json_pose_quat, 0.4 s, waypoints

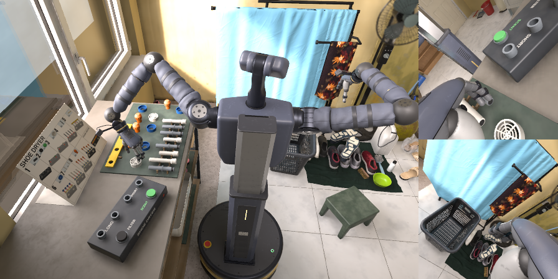R 411 -460 263, 0 0 -100, 100 0 0, 96, tips 15 -12 123, 21 106 124, 4 106 125, -13 107 122, -28 104 102. L 41 562 93, 0 0 -100, 49 87 0, 69, tips 15 -4 124, 24 -89 125, 6 -89 125, -10 -40 66, -21 -39 59. Base. Camera -861 75 1113, 71 9 -70, 11 -99 -1
{"right": {"position": [0.411, -0.460, 0.263], "rotation": [0.000, -0.707, -0.707, 0.000], "gripper": 0.096, "thumb": [0.015, -0.012, 0.123], "index": [0.021, 0.106, 0.124], "middle": [0.004, 0.106, 0.125], "ring": [-0.013, 0.107, 0.122], "little": [-0.028, 0.104, 0.102]}, "left": {"position": [0.041, 0.562, 0.093], "rotation": [0.001, -0.252, -0.968, 0.001], "gripper": 0.069, "thumb": [0.015, -0.004, 0.124], "index": [0.024, -0.089, 0.125], "middle": [0.006, -0.089, 0.125], "ring": [-0.010, -0.040, 0.066], "little": [-0.021, -0.039, 0.059]}, "base": [0.000, 0.000, 0.000]}

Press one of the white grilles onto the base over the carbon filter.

{"right": {"position": [0.411, -0.460, 0.262]}, "left": {"position": [0.055, 0.572, 0.067], "rotation": [0.001, -0.259, -0.966, -0.002], "thumb": [0.015, -0.005, 0.124]}}
